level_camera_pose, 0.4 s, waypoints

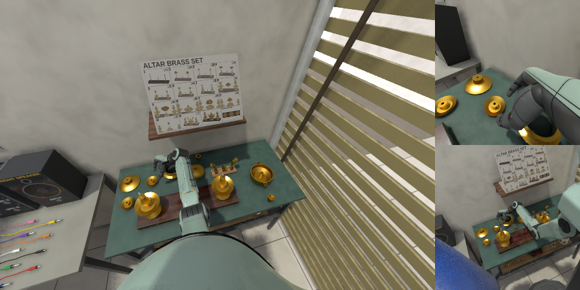R -372 808 532, -40 86 -31, -61 1 80, 32, tips 19 20 149, 20 92 150, 8 52 89, -13 48 80. Base. Head -12 46. Camera 902, 0 72 69, 100 0 0
R407702383460586469439501580032t500500500i500500500m500500500r500500500 B500500500 E500500

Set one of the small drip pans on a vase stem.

R402710387460587471442500581033t500499500
